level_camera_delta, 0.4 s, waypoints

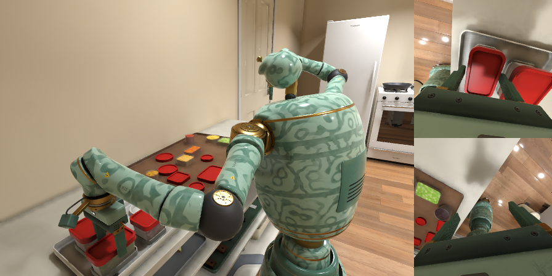R 406 210 1269, 0 100 1, 97 0 22, 110. L -258 420 445, -1 100 0, -82 -1 57, 76. Base. Camera 484, -1 33 95, 100 5 0

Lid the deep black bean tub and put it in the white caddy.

R500500500 L500487502 B500500500
